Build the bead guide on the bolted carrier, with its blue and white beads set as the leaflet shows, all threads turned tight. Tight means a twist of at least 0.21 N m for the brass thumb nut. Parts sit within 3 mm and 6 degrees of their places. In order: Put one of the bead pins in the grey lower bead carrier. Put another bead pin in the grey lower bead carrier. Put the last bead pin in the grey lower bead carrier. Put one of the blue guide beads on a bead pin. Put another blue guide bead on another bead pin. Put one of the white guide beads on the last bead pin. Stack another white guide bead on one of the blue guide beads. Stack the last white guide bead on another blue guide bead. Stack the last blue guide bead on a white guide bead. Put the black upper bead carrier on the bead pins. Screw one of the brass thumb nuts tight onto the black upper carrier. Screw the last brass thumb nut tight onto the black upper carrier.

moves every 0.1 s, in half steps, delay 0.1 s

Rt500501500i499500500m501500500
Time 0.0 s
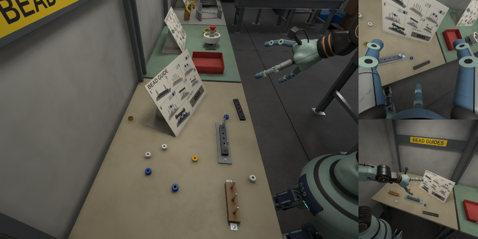C545 R581580392446566553570500571142t500418647i571541647m429541647e665522290

R497500498501496498500t500512500i490494500m510494500
R493502493504492495500
R485504484508482489500t500510499i491495499m509495499
R476506475513470482500t500507499i491495499m509495499
R471508469515462479500t500506500i490495500m510494500
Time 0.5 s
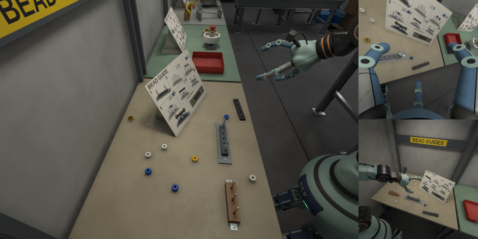C545 R578581390445567550562492578121t500431647i559534647m441534647e665522291

R469510465516460477500t500505500i490494500m510494500
R468510462519456477500t500506500i489494500m511494500
R469510460519454477500t500507500i490494500m510494500
R471510462519456477500t500508500i490494500m510494500
R472510460520456480500t500509500i490494500m510494500
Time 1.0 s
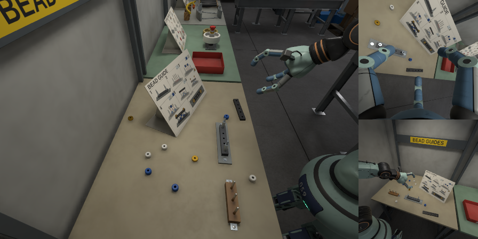C545 R571584381442571541528470591093t500440646i545526647m455526647e668520296

R475512460520456480500t500509500i490494500m510494500
R476514458520454480500t500509500i490494500m510494500
R478516459519454481500t500511500i490494500m510494500
R479516460519454481500t500512500i489494500m511494500
R478518459519454481500t500512500i489494500m511494500
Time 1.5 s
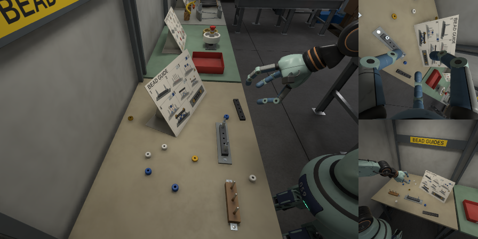C545 R563588368442576529477451584057t500457647i529517647m471516647e670519302

R481520459519454481500t500512500i494496500m506497500
R481522459519454481500t500512500i495497500m505497500
R483522458519454481500t500512500i497498500m503498500
R485526459519452481500t500503499i494496498m506496498
R485528459517452483500t500510495i484491492m516490492
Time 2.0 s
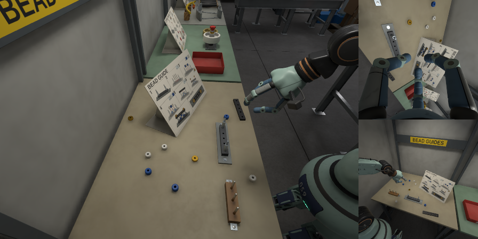C545 R558594357446582519436446555030t500476647i519511647m481511647e668518309

R487530461517454483500t500504499i495497498m505497498
R489532460516452482500t500511497i490495495m510495495
R489536460516452482500t500498503i509505504m491505504
R490538463516452482500m491505504
R491540464513454482500
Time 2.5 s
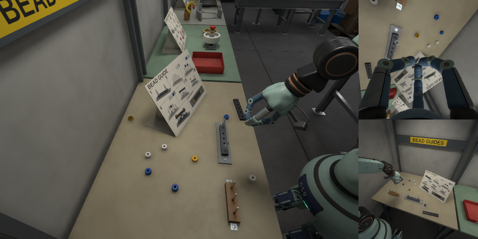C545 R555603346454588510412453511014t500482645i512507644m488507644e663516315

R493542463513452482500
R493544463513452482500
R493546465511452481500
R493550465512452479500
R495554466511452481500
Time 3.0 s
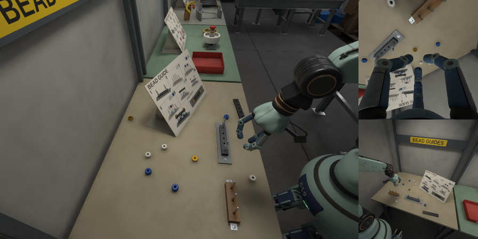C545 R554614337466594503410468470026t500479647i518510646m482510646e652516320

R494556468510452480500
R494560468508452479500
R492568467506452478500
R491574469505454476500
R488572472504466478500
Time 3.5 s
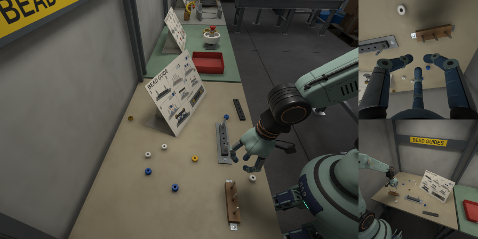C545 R553632327487599501433491427026t500479647i518510646m482510646e633517323

R488566476500482483500
R491554481498494489500
R495536489499498492500
R498520496
hold
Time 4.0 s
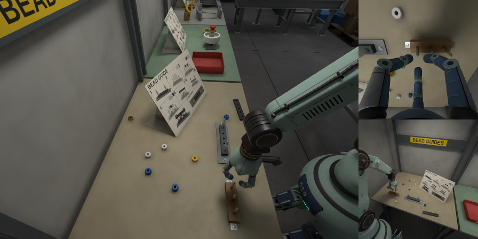C545 R551647322500600500442500418026t500479647i518510646m482510646e614524322

hold
hold
hold
R499508502
R498516503
R499526504
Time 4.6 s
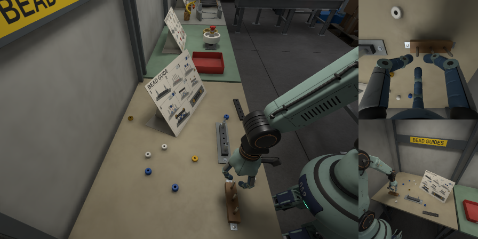C545 R551648322500600500442500418026t500479647i518510646m482510646e613524322

R500532503
R500532500
R498528499
R500520500
R500512500
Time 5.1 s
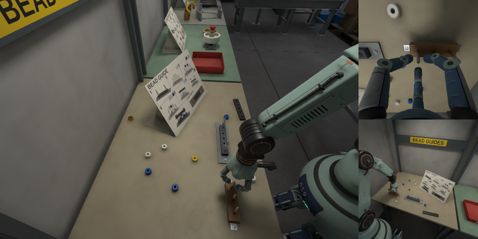C545 R550655323500600500442500419026t500479647i518510646m482510646e608527323

hold
R500502500
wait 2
Rt500505500i496498500m504498500
hold
Rt500505500m504498500
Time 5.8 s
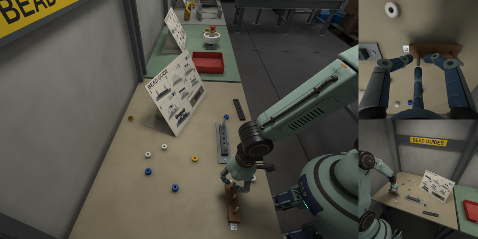C545 R550657323500600500442500419024t500480647i518510646m482510647e606528323

Rt500505500i496498500m504498500
Rt500505500i496498500m504498500
Rt500505500i496498500m504498500
Rt500505500i496498500m504497500
Rt500505500i496498500m504497500
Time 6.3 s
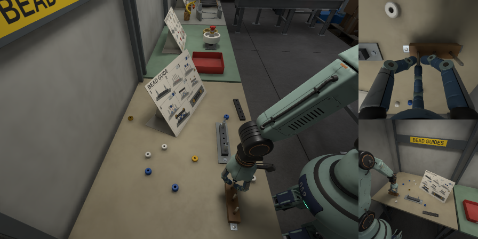C545 R550657323500600500442500419010t500489647i512507646m489507647e606528323

Rt500505500i496498500m505497500
Rt500503498i497498498m504498498
Rt500505496i493496495m508496495
Rt500508495i489493493m511494492
R500494500i490494494
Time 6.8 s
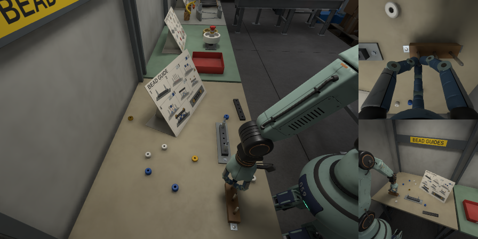C545 R550657323500600500442500419004t500492647i510506647m491505647e606527323

R500480500m510495494
R502458501
R501434506
R502424524
R503424554
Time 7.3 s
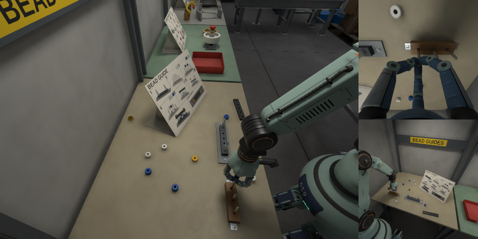C545 R551648323500600500442500419003t500492646i510505646m491505646e613524323

R507438582
R509458600
R508474607
R507484609
R509488610
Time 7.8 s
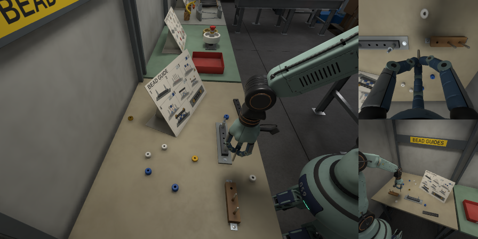C545 R552634345500600499442499419003t500492646i510505646m491505646e621521327

R507488609
R509488610
R509492610
R508510605
R508538595503500500500
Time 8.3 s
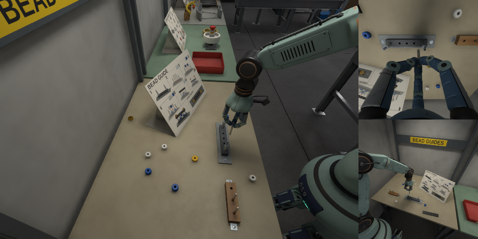C545 R555630375500600499442499419003t500492646i510505646m491505646e618523335

R505560571
R502572541
R501568518
R501548506
R499526502
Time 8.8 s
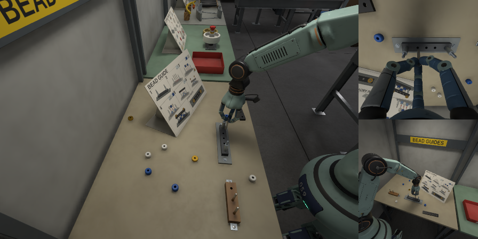C545 R556645391500600499442500418003t500492646i510505646m491505646e609530347

R500510500
Rt500507496i489495494
hold
hold
R498502499
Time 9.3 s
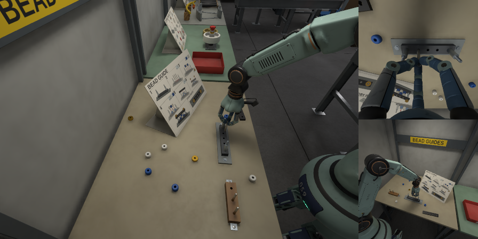C545 R556648392500600500442500418003t500492646i509506646m491505646e608531348

R496506499
R494510501
R494510501
R497510500
R497510500
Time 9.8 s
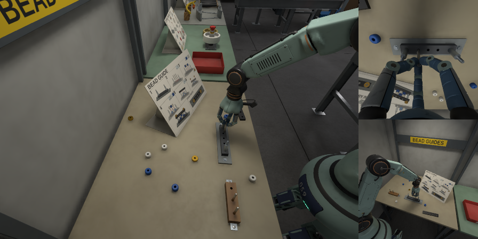C545 R555650392500600500442500419003t500492646i509506646m491505646e606532348

R498510499
R500510500
R500512500
R500512500
R500510500
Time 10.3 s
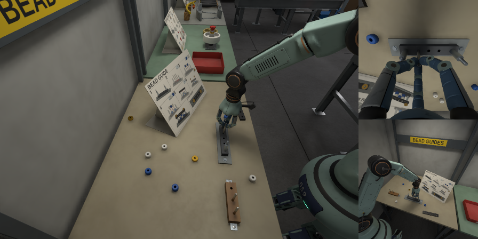C545 R555653392500600500442500418003t500492646i509506646m491505646e605533349

R500510500
R498512499
R498512499
R500508500
hold
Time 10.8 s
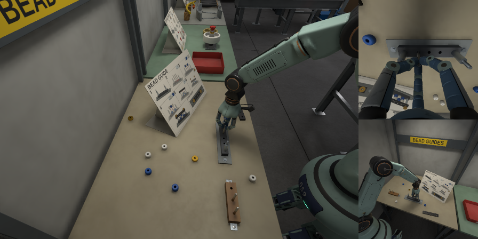C545 R555656391500600500442500418003t500492646i509506646m491505646e603534350

hold
Rt500505498i492496496m508497496
Rt500502500i497499499m503499499
Rt500499500i501501500m499500500
Rt500497500i503502500m497501500
Rt500495499i504502499m496502499
Rt500490500i508504500m493505500
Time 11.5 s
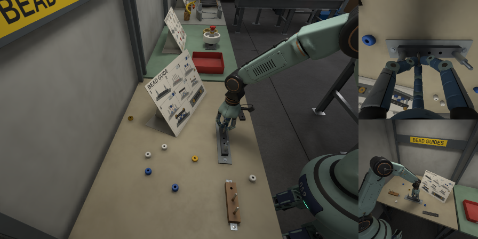C545 R555657391500600500442500419006t500491647i511506647m490506647e603534350

Rt500492500i505502500m495503500
hold
R500498500
R500484500
R500466497
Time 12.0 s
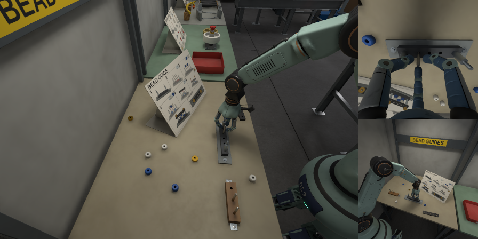C545 R555657391500600500442500418022t500481646i517509646m484509646e603534350

R499444484
R499434467
R496458438
R493486411
R491502400
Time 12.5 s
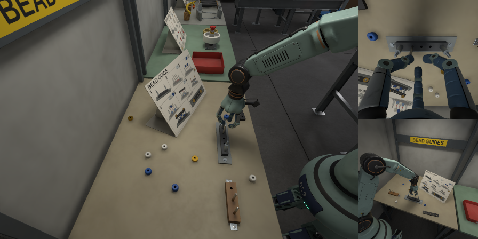C545 R554644384500600500442500419022t500481646i517509646m484509646e610528343

R492504395
R494506396
R494506396
R494506396
R492504398
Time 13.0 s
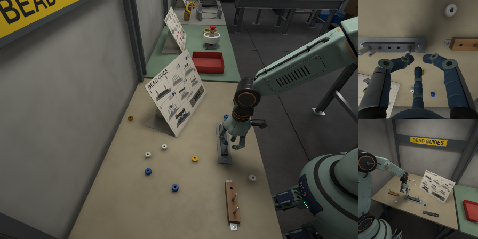C545 R553645358500600501442501419022t500481646i517509646m484509646e613525332

R494506396
R492506398
R492506398
R492506398
R493512408
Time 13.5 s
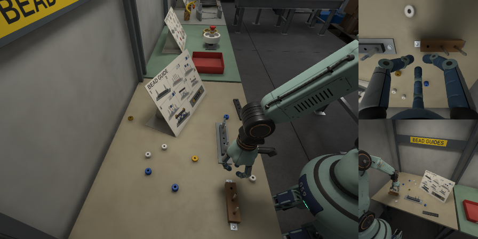C545 R550647328500600501442501419022t500481646i517509646m484509646e613524324

R495520422
R497534456
R499542484
R498536499
R499524502
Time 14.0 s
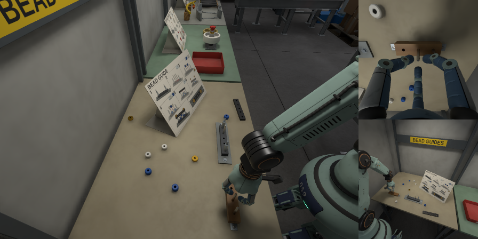C545 R549654311500600501442501419022t500481646i517509646m484509646e608527319

R502512501
hold
R500500500
hold
Rt500504500i496498500m504498500
hold
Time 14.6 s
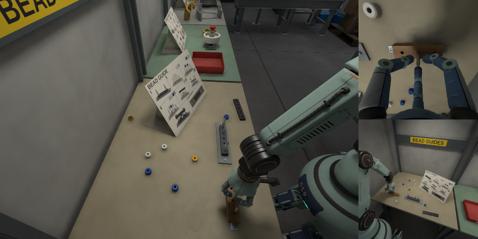C545 R549657311500600500442500418022t500481646i517509646m484509646e605528319

Rt500505500m504498500
Rt500505500i496498500m504498500
Rt500504500m504498500
Rt500505500i496498500m504498500
Rt500505500i496498500m504497500
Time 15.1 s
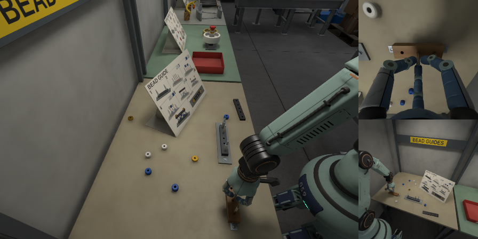C545 R549657311500600500442500418009t500488646i512507646m489506647e605528319

Rt500505500i496498500m504497500
Rt500502499i497498498m504498498
Rt500505496i493495495m508496494
R500500500t500507495i490494493m511494492
R500488500m510494494
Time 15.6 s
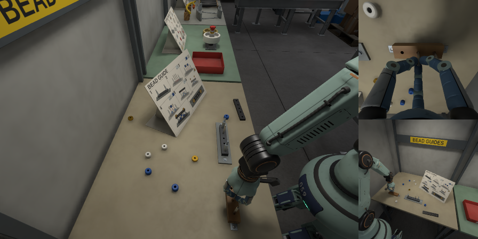C545 R549657311500600500442500418004t500491647i510505647m492505647e606528319

R500474500
R500454503m509495495
R502438511
R502436541
R506446574
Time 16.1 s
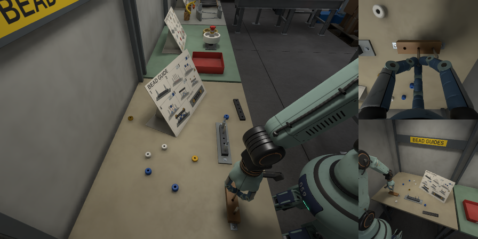C545 R549648312500600500442500418003t500491646i509505646m492505646e612525320

R506460594
R505472598
R506476601
R507476599
R508476602
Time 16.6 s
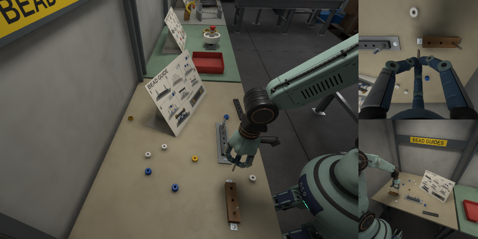C545 R551637336500600499442499418003t500491646i509505646m492505646e620522325

R508478602
R509478600
R507480599
R506488601
R507504596
